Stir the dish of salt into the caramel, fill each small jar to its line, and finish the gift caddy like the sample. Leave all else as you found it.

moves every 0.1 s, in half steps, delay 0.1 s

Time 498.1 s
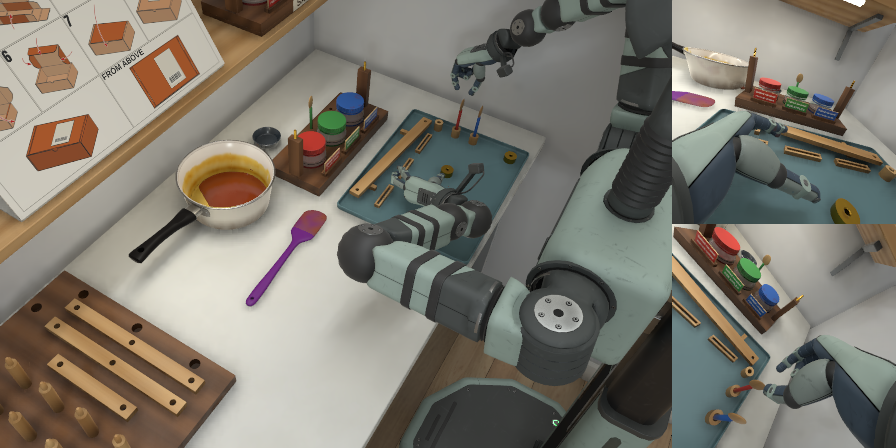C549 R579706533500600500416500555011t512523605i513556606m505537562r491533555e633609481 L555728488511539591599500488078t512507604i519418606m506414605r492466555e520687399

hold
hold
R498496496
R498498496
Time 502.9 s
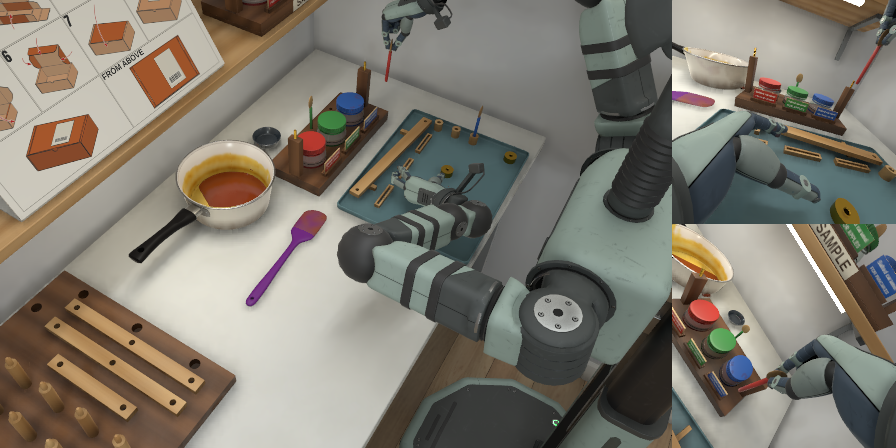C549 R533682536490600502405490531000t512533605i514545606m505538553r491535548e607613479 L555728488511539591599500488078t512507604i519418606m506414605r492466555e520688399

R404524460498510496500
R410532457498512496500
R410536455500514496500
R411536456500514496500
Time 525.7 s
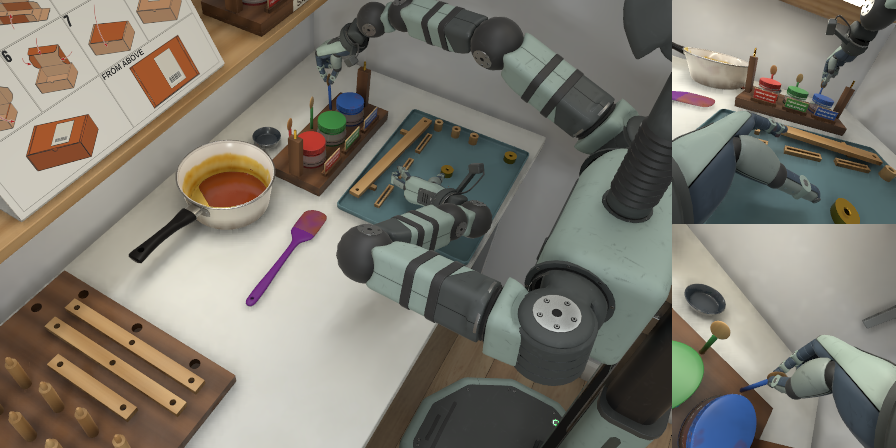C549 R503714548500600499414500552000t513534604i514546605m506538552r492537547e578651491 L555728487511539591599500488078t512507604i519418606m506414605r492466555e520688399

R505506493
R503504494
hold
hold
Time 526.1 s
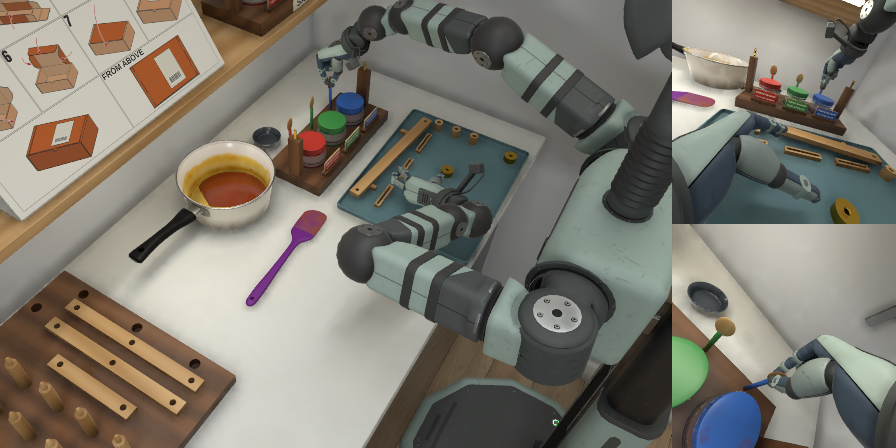C549 R504715547500600499414500552000t513534604i514546605m506538552r492537547e578651490 L555728487511539591599500488078t512507604i519418606m506414605r492466555e520688399

Rt501506498i501494498
Rt500502499i500498499
R503500496t500499500i500501500
hold
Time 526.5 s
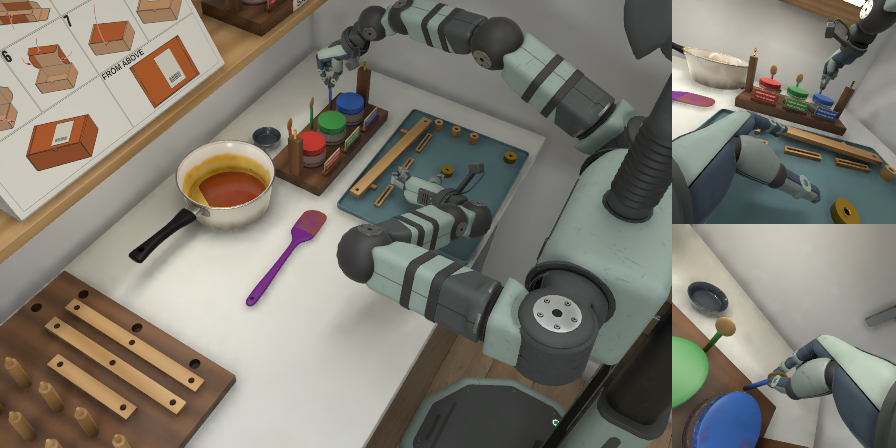C549 R504715547500600499414500552000t513533604i514547605m506538552r492537547e578651490 L555728487511539591599500488078t512507604i519418606m506414605r492466555e520688399

Rt500499500i500501500
Rt500499500i500501500
Rt500497500i499503500
Rt500493500i499506500m500500502r500499502
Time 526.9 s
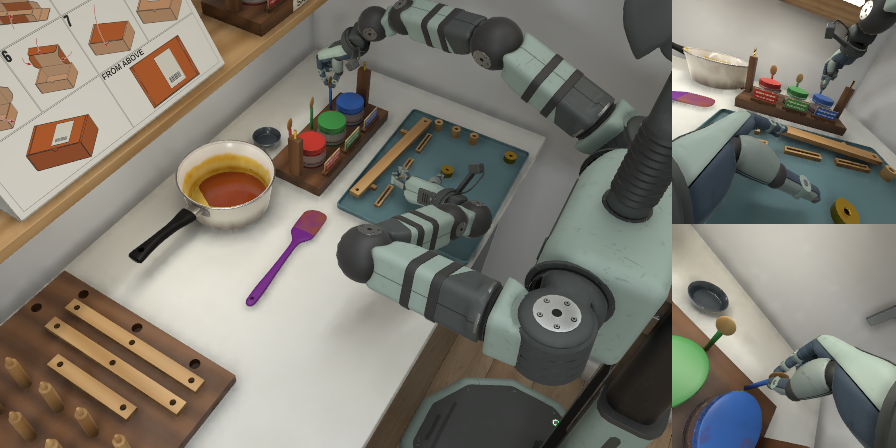C549 R504716547500600499414500552000t513532605i514548605m506538552r492537547e578651490 L555728488511539591599500488078t512507604i519418606m506414605r492466555e520688399

Rt500491500i499508500m500497504r500499504
Ri500506500m500500505r500499504
Ri500503500m500498505r500499505
Rm499501506r500499504
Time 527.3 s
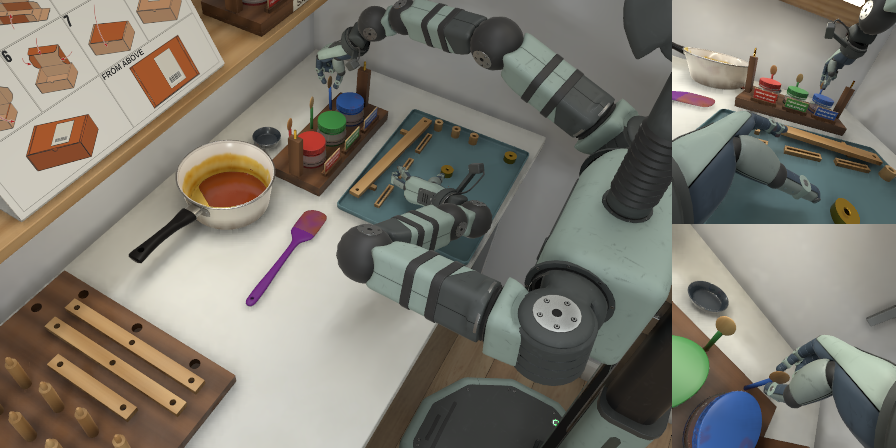C549 R504715547500600499414500552009t513524605i513555605m506536556r492535550e578651490 L555728487511539591599500488078t512507604i519418606m506414605r492466555e520688399

Rr500499504
hold
hold
R503454496m500500501
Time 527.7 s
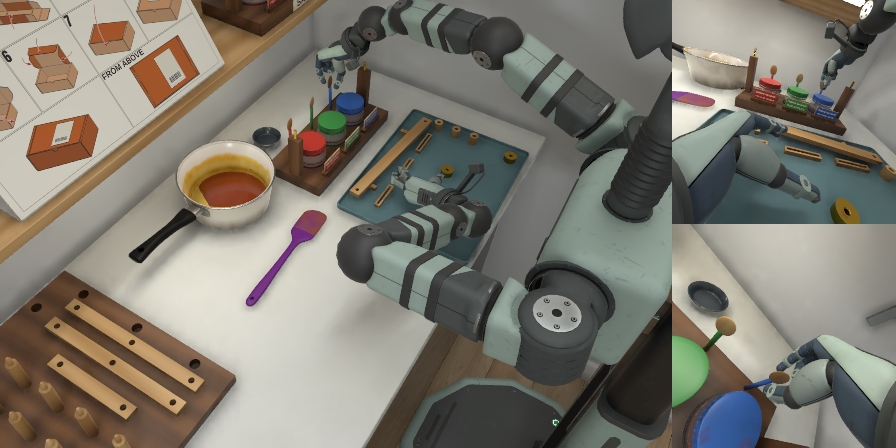C549 R504715547500600499414500552011t513523605i513556605m505537561r492534555e578651490 L555728487511539591599500488078t512507604i519418606m506414605r492466555e520688399

R501418497
R502434495
R503476494
hold
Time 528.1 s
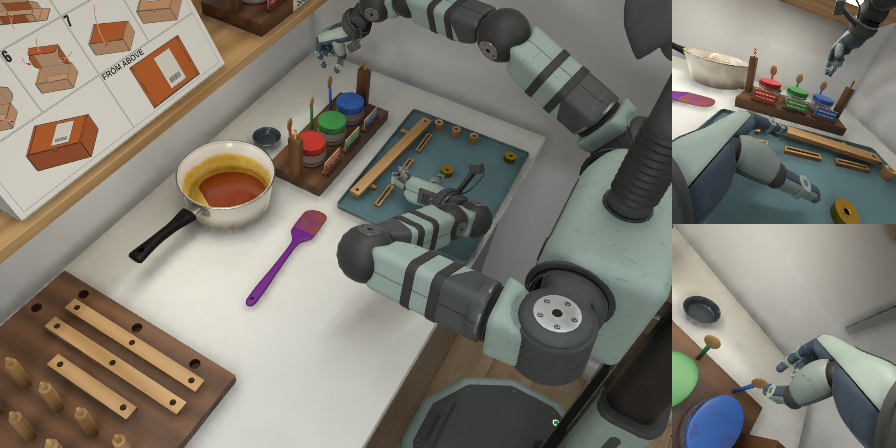C549 R504704547500600499414500552011t513522605i513556605m505537562r492534555e580646490 L555728487511539591599500488078t512507604i519418606m506414605r492466555e520688399

hold
hold
hold
Rt500499500i500502501m500500501
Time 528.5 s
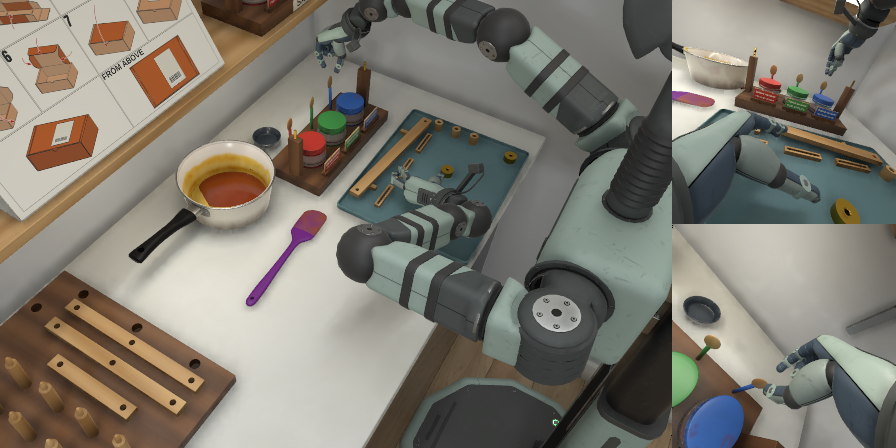C549 R504704547500600499414500552011t513522605i513556605m505537562r492534555e580646490 L555728488511539591599500488078t512507604i519418606m506414605r492466555e520688399

R503498496t500492501i500510502m500501510
Rt500481502i501520502m499509527
Rt500472500i504526499m499533540
Rt500474497i506522497m498549532
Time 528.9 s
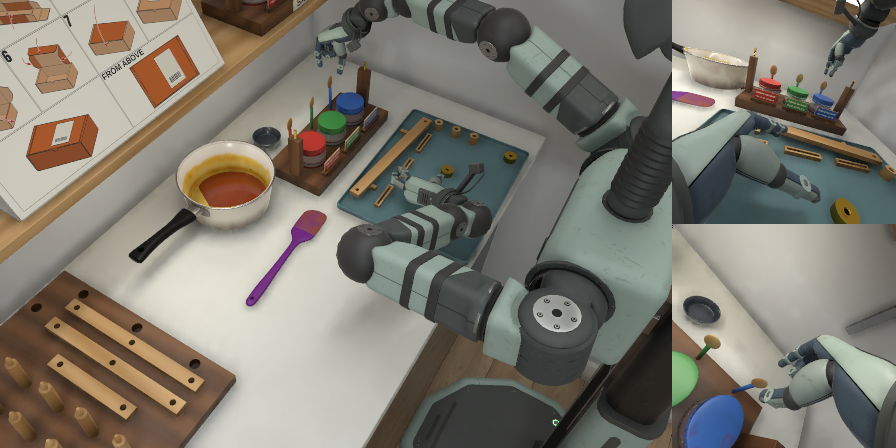C549 R504704547500600499414500552024t512515606i513566607m505537573r492534555e580646490 L555728487511539591599500488078t512507604i519418606m506414605r492466555e520688399

Ri506514497m501539516
Rt500492498m502525502
Rm502511500
hold
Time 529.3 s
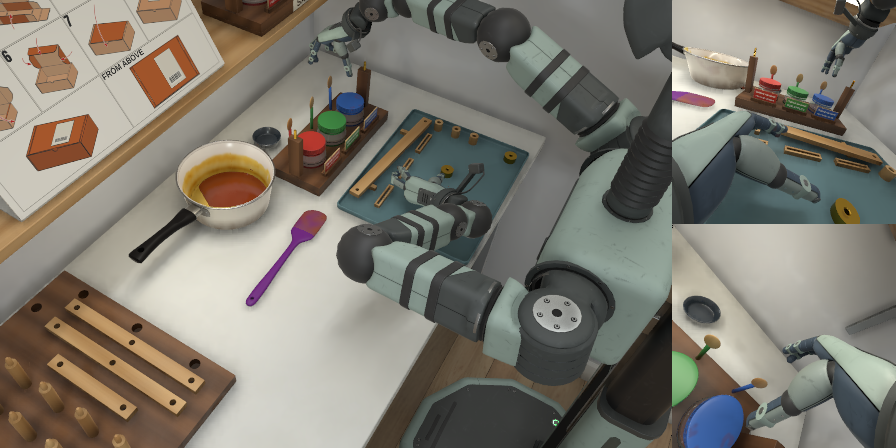C549 R504704547500600499414500552081t512490603i519588605m505583606r492534555e580646490 L555728487511539591599500488078t512507604i519418606m506414605r492466555e520688399

Rm500503500
R506498490t500502501i500495501m500497500
R520498474t500506501i500491501m500493499
R537500454502502499500t500509501i500489501m500490500e492448446
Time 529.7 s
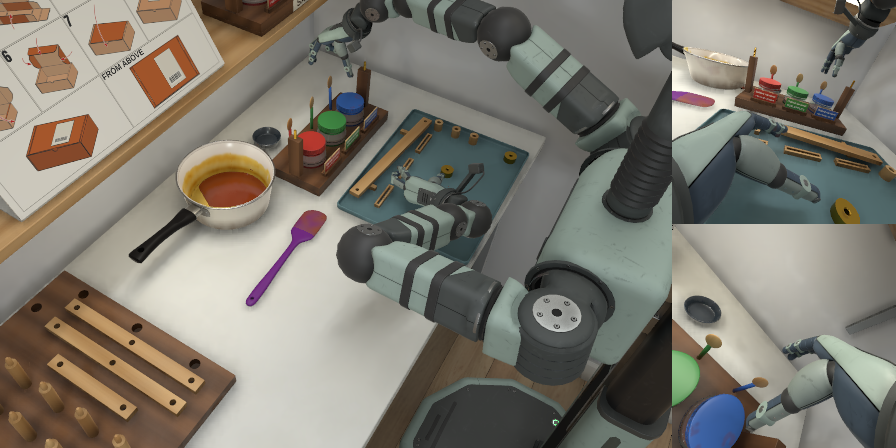C549 R505704547500600499414500552081t512490603i520586605m505588606r492534555e580646489 L555728488511539591599500488078t512507604i519418606m506414605r492466555e520688399

R551508434t500511501i500490500m500489500e490440426
R563518426500504500500t500510501i500490500m500489500e496446423
R564528425i500489500m500489500
R565536430500504500500t500503499i500489500m500489500
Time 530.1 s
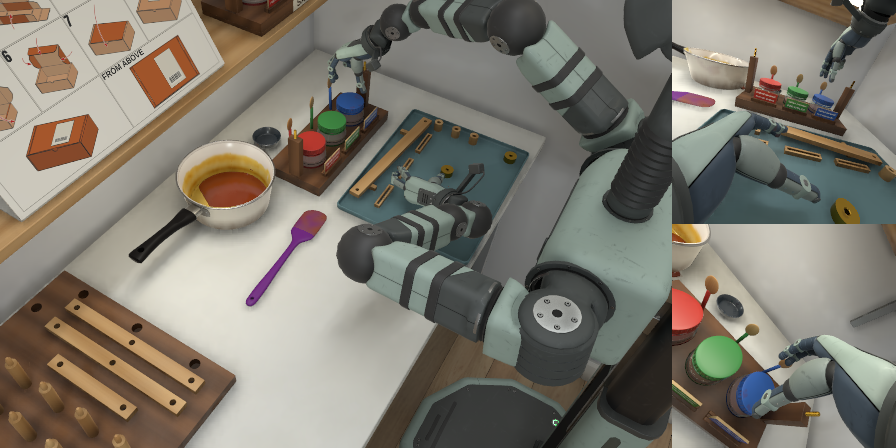C549 R516707533499600500416499554059t512502607i520573605m505574605r492534555e579632474 L555728487511539591599500488078t512507604i519418606m506414605r492466555e520687399

R563540431t500502498i500495500m500490500e513464457
R564540428499502498500t500505499i500495500m500495500e527460479
R563538426499502498500t500509500m500496500e532462488
R560536430499502498500t500511500i500497500e530470493
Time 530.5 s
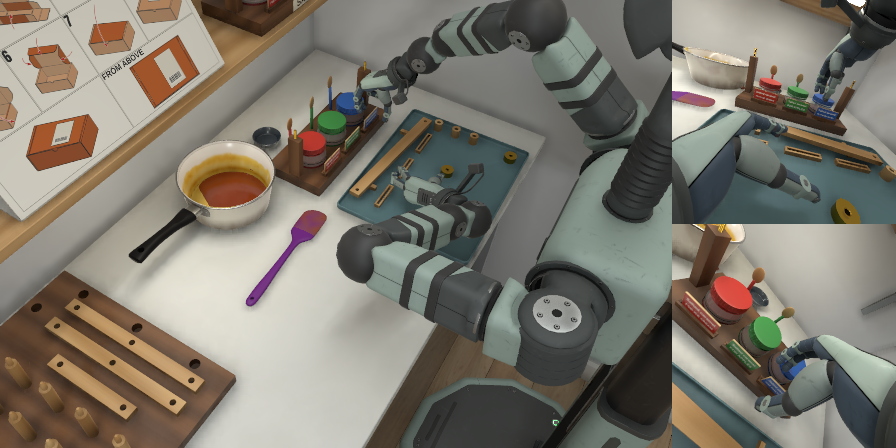C549 R529716519499600500417499555045t513507605i520564605m505564605r492534555e582624464 L555728487512539591599500488078t512507604i519418606m506414605r492466555e520687399

R551530442499502498500t500503500i500498500m500496500e520480496
R536522456i500499500m500499500e509490491
R519512476t500501500
Ri500499500
